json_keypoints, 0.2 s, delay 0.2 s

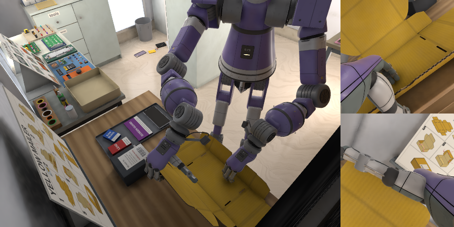R 687 -168 204, 21 -11 -97, 87 -44 24, 7, tips 123 19 41, 20 42 116, 5 39 110, -10 40 108. L 476 48 19, -3 2 -100, -80 59 3, 61, tips 15 -5 124, 21 -81 125, 4 -80 125, -12 -77 122. Base. Camera 1011 45 883, -64 -30 -71, -35 93 -8
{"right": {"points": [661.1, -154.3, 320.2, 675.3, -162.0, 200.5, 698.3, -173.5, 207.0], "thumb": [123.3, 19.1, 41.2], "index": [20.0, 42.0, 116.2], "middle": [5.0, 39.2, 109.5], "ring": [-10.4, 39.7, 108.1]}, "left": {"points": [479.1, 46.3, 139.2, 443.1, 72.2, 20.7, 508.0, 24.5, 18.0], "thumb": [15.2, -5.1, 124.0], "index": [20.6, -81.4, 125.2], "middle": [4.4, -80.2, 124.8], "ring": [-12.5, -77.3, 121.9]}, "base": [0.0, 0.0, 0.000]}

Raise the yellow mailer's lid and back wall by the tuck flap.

{"right": {"points": [661.0, -154.2, 320.3, 675.3, -161.9, 200.7, 698.1, -173.4, 207.1], "thumb": [123.4, 19.0, 41.2], "index": [19.8, 41.4, 116.1], "middle": [5.6, 39.7, 107.8], "ring": [-10.4, 40.6, 108.0]}, "left": {"points": [478.5, 46.2, 134.6, 446.7, 69.6, 16.5, 500.4, 30.7, 13.0], "thumb": [15.2, -13.2, 124.2], "index": [20.7, -73.2, 124.4], "middle": [4.4, -76.3, 124.9], "ring": [-12.5, -72.1, 121.9]}}
